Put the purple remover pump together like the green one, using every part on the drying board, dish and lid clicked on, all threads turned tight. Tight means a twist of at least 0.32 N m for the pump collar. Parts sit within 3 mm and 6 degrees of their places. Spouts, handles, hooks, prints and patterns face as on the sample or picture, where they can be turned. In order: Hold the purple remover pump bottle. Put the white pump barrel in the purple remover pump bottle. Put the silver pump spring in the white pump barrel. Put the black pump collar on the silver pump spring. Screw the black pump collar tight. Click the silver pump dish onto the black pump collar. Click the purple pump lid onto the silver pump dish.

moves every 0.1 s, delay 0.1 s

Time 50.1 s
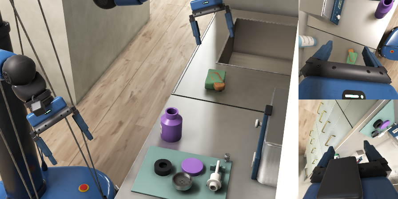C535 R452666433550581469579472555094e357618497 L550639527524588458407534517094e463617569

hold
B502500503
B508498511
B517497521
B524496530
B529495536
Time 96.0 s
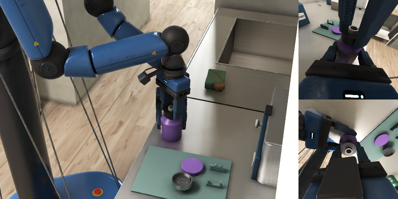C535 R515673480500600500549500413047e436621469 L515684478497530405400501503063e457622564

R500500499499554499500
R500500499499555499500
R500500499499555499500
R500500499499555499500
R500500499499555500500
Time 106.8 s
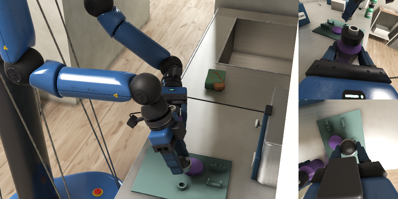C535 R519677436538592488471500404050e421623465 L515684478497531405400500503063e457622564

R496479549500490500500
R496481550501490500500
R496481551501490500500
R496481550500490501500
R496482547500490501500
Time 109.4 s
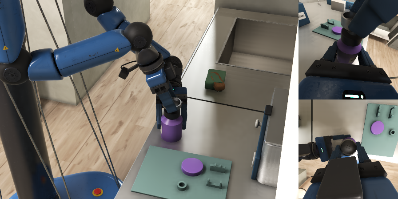C535 R515665480541591499500499400050e414623466 L515684478498531405400500503063e457622564

R500521499
R500522499
hold
hold
R500516499
R500510499
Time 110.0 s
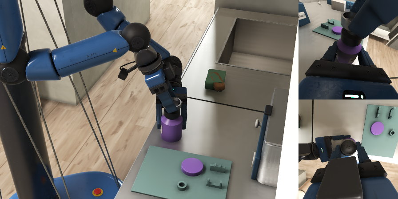C535 R515665480542591499500499400050e414623465 L515684478498531405400500502063e458622563

R500504499
R500499499
R500498499
hold
hold
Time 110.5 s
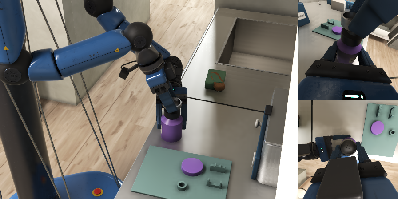C535 R515665480540592499500499400050e414624466 L515684478497531405400500503063e457622564

R500498500500500501523
hold
hold
hold
hold
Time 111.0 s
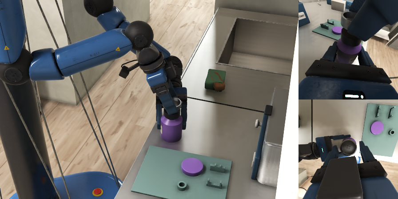C535 R515664480539592499500499400073e415623466 L515684478497531405400500503063e457622564

hold
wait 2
R500495500
R500488499
R501479495500501500500
R503475489500503500500
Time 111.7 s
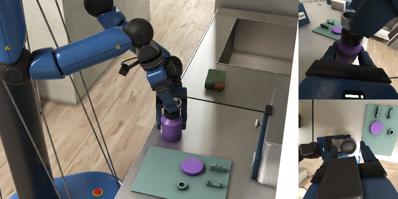C535 R515662480539592499500499400073e415623466 L515684478497531405400500503063e457622564

R508486474500504500500
R512500460500504499500
R512507454500504499500
R512509453500504500500
R512514456500504500500
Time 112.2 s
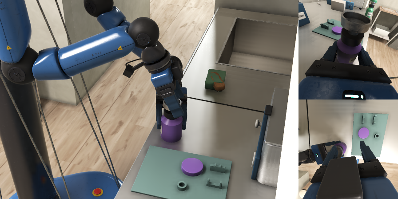C535 R520657464540592497494500400073e419623466 L515684478497531405400500503063e457622564

R510522461499505499500
R507533472499505499500
R505541482500505500500
R503542491500505500500
R501538498499504499500
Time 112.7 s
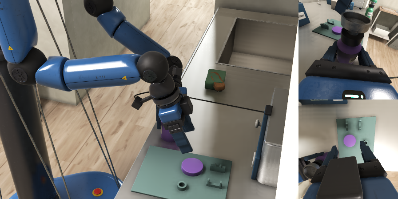C535 R525671445540592494485500401073e424623465 L515684478497531405400500503063e457622564

R499527501
R499516501500501500500
R500507500
R500503500
hold
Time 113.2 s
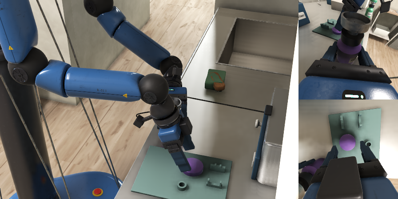C535 R525684444540591492481500402073e424623465 L515684478497531405400500503063e457622564

hold
hold
R502503501
R504506501
R506510500
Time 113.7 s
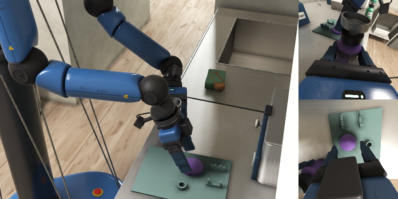C535 R525685445540591492481500402073e424623465 L515684478497531405400500503063e457622564

R507513499
R506512499
R504508500
R502504500
hold
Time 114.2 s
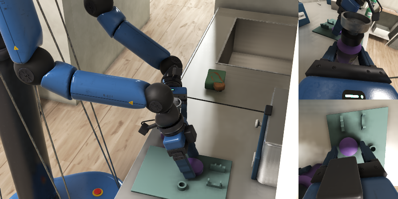C535 R528691445540591492481500402073e427623464 L515684478497531405400500503063e457622564

hold
R500500500500500500460
R500500500500500500460
R500500500500500500460
hold
R500500499500500500460
R500500499500500500490
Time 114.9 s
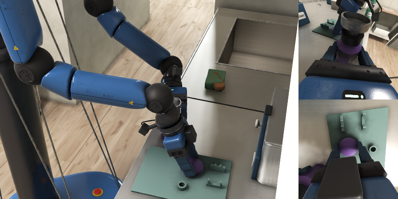C535 R528691445540591492481500402057e428623464 L515684478497531405400500503063e457622564

R500500500500500500490
R501500500500500500490
hold
hold
R500500500
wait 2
R500494501
R499486502500499500500
R498474506500497500500
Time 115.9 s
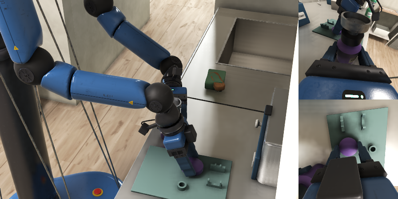C535 R528690445540591492481500402057e427623464 L515684478497531405400500503063e457622564

R497463510500496500500
R495456515500496500500
R493455520500495500500
R491459527500495500500
R489464534501495501500
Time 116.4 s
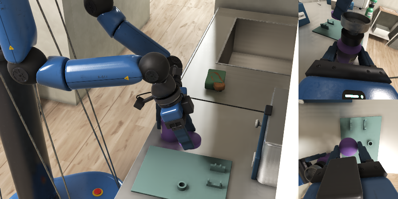C535 R525669452541591494488499401057e423623466 L515684478497531405400500503063e457622564

R486471539501494501500
R485478543500494500500
R485490543500495500500
R487502538501496500500
R492509524501497500500
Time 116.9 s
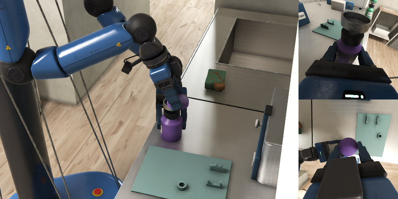C535 R517655473541591498498499400057e417623466 L515684478497531405400500503063e457622564

R496510510
R499508503
hold
hold
hold
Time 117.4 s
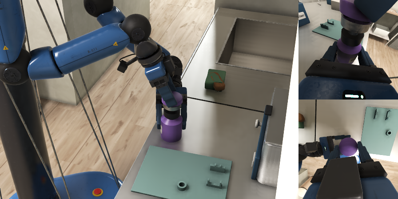C535 R515659480541591500500500400057e414623466 L515684478497531405400500503063e457622564

hold
R501500500
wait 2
R501501500
R501502500500500501500
R500504500
R500506500
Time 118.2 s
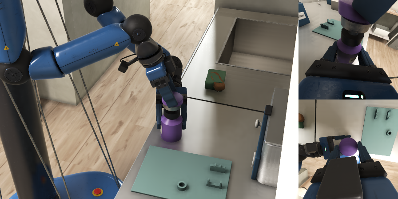C535 R515660480541591500500500400057e415623466 L515684478497531405400500503063e457622564

hold
hold
hold
R500504500
R500508500
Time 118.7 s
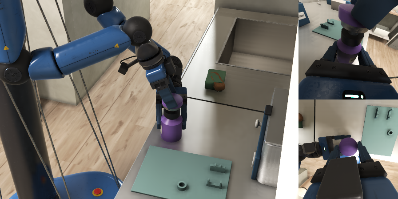C535 R515661480540591500500500400057e415623466 L515684478497531405400500503063e457622564

R501510499
R500514499
R500518499
R500521499
R501521499
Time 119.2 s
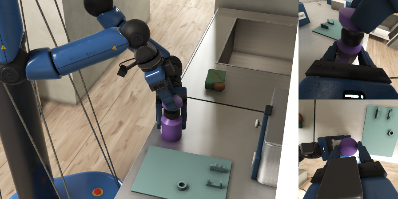C535 R515662480543590500500500400057e414623465 L515684478498531405400500502063e457622564

hold
hold
R501516499
R501510499
R501504500
R501499500
